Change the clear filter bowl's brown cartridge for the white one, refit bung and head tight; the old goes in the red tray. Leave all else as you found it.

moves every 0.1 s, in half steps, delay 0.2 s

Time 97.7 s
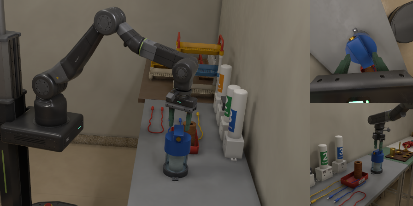C522 R536675619499600500408499539058e463584666

R498530502498482500500
R498512502
hold
hold
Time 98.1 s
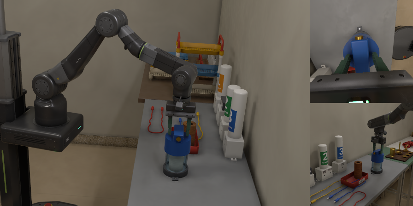C522 R536683619500600500400500507058e465586666

R500498502500500500460
R500498502500500500460
R498500502500500500460
R498500502500500500460
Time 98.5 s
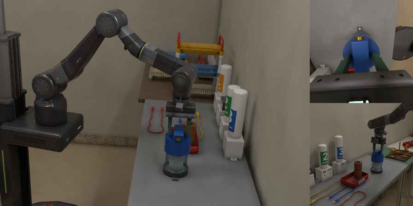C522 R536683619500600500400500507058e465586666

R498498500500500500463
hold
R498498500500508500500
R498498502500544500500
R498498502500582500500
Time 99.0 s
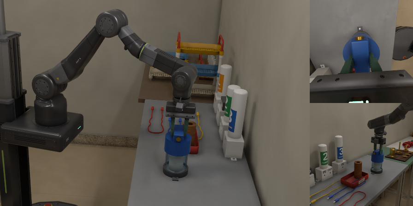C522 R536683619500600500400500507038e465586666

R498498502500600500500
R498498502500602500500
R496498501500602500500
R496498501500602500500
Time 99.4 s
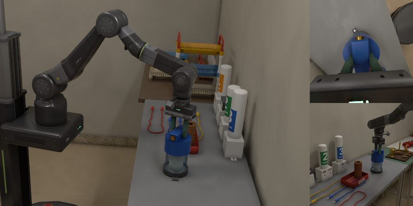C522 R536683619500600500417500556038e465586666

R496500501500604500500
R496500501500604500500
R495500503500602500500
R495500503500602500500
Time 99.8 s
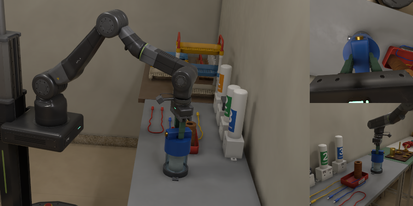C522 R536684619500600500481500598038e466587666

R495500503500604500500
R495500503500604500500
R495500505500602500500
R495500505500602500500
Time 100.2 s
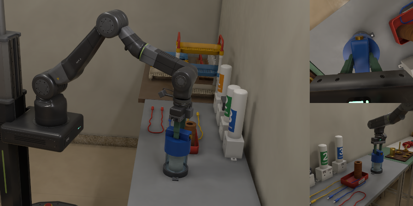C522 R536684618500600500556500583038e466587665

R495500505500604500500
R497500506500596500500
R497498506500558500500
R497498506500520500500
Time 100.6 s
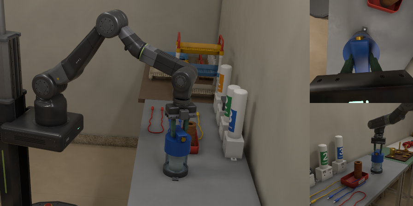C522 R536684618500600500598500519038e466587665

hold
hold
R498498502500500500500
hold
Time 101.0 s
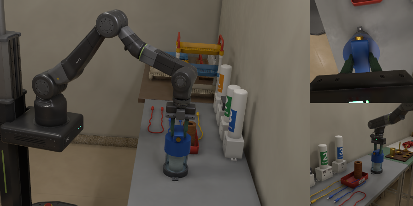C522 R536684618500600500600500493038e466587665

hold
hold
R498498502
hold
hold
hold
R498498502500500500520
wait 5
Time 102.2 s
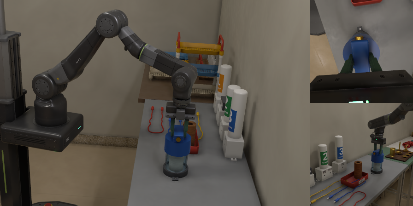C522 R536684618500600500600500492038e466587665

hold
R500480502500490500500
R499450504500474500500
R497448506498446500500
